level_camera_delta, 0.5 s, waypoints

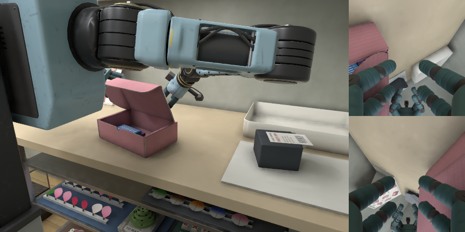R -25 222 850, -44 61 67, -41 53 -75, 28, tips 18 -22 131, 19 22 131, -19 23 131, -19 -21 131. L -211 222 949, 80 61 -1, 41 -52 75, 26, tips 19 22 131, 19 -21 131, -19 -23 131, -19 21 131. Base. Camera 1223, 0 33 95, 100 -1 0

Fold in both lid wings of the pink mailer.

R484534474532499484501t500499500i500501500m500502500r500499500 L477535478531501482501t500501500i500499500m500499500r500501500 B500500500
